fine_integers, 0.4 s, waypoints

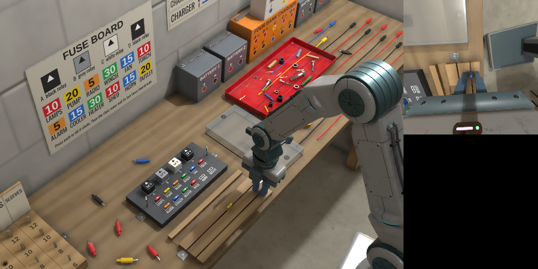R 444 -115 34, 1 0 -100, -99 14 0, 18. Base. Camera 124 705 1150, 37 -59 -72, -84 -54 1
44425,-11470,3431,-20519,23704,-3,1794,0,0,0

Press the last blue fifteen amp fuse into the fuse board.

44386,-11487,3155,-20507,23696,-41,0,-3,0,-1
